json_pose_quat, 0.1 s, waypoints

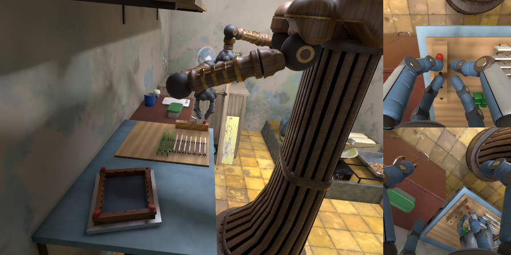R 372 -414 297, 0 0 -100, 0 100 0, 157, tips 0 -89 179, 89 0 179, 0 88 179, -88 0 179. L 446 -173 116, 0 1 -100, -81 59 1, 27, tips 0 24 179, 23 0 179, 0 -23 179, -23 0 178. Base. Camera 262 1150 665, 17 -89 -43, -97 -22 8
{"right": {"position": [0.372, -0.414, 0.297], "rotation": [0.001, 0.000, -1.000, -0.001], "gripper": 0.157, "thumb": [0.000, -0.089, 0.179], "index": [0.089, 0.000, 0.179], "middle": [0.000, 0.088, 0.179], "ring": [-0.088, 0.000, 0.179]}, "left": {"position": [0.446, -0.173, 0.116], "rotation": [0.002, -0.455, 0.890, 0.004], "gripper": 0.027, "thumb": [0.000, 0.024, 0.179], "index": [0.023, 0.000, 0.179], "middle": [0.000, -0.023, 0.179], "ring": [-0.023, 0.000, 0.178]}, "base": [0.000, 0.000, 0.000]}

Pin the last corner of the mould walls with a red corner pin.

{"right": {"position": [0.372, -0.412, 0.297], "rotation": [0.000, 0.000, -1.000, -0.001], "gripper": 0.158, "thumb": [0.000, -0.089, 0.180]}, "left": {"position": [0.436, -0.193, 0.105], "rotation": [0.000, -0.457, 0.889, 0.001], "gripper": 0.028, "index": [0.024, 0.000, 0.179], "middle": [0.000, -0.024, 0.179], "ring": [-0.024, 0.000, 0.178]}}
